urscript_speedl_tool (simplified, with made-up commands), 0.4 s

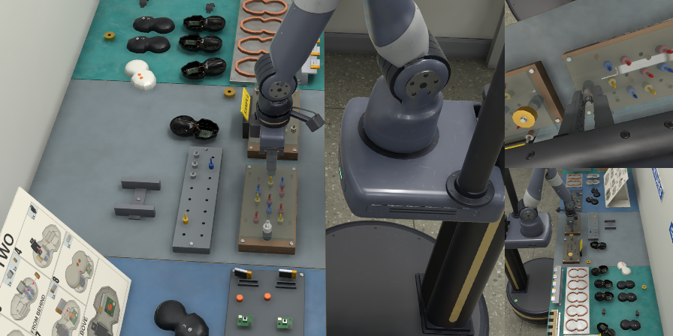R 44 1036 964, -1 100 0, -7 0 -100, 14. Base. Camera 1902, 0 74 67, 100 0 0

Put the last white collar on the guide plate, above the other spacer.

speedl(in_tool([0.001, -0.001, 0.011, 0.00, 0.00, 0.00]), a=5)
rq_move(188)
set_base([0.000, 0.000, 0.000])
